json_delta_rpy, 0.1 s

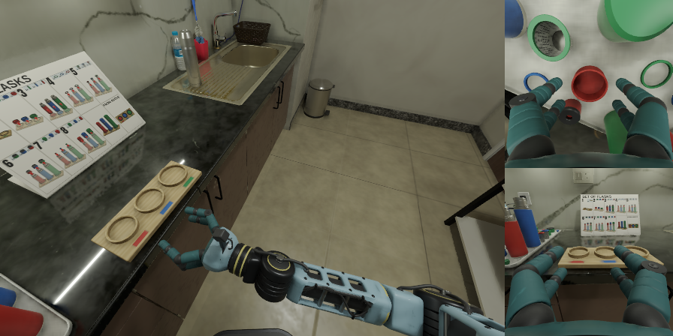R 339 153 937, 43 90 0, 90 -43 0, 69, tips 19 -42 131, 19 43 132, -19 42 131, -19 -43 132. L 100 683 911, 0 0 -100, 15 -99 0, 74, tips 19 45 131, 19 -45 131, -19 -45 131, -19 45 131. Base. Camera 130 0 1367, 68 -2 -73, -3 -100 0

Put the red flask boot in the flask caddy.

{"left": {"position": {"x": -1.0, "y": -1.0, "z": -9.0}, "grip": 0.57}}
